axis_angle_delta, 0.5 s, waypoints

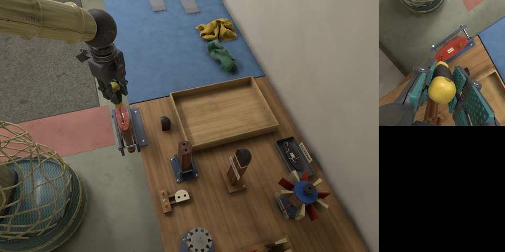R 642 20 303, 0 0 -100, 58 82 0, 30. Base. Camera 821 -525 983, 5 53 -85, 100 -2 5

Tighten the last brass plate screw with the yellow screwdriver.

position: -0.2 0.8 2.3; rotation: -0.02 0.01 1.00 32.7; gripper: 0.0
base: -0.1 0.0 0.0
